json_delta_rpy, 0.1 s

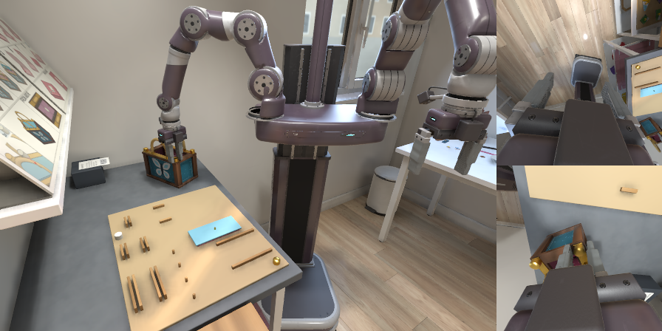R -7 -530 138, 0 0 -100, 74 -67 0, 29. L 426 163 325, 0 0 -100, 0 -100 0, 94. Base. Camera 923 -259 578, -89 2 -45, 1 100 1

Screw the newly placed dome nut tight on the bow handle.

{}
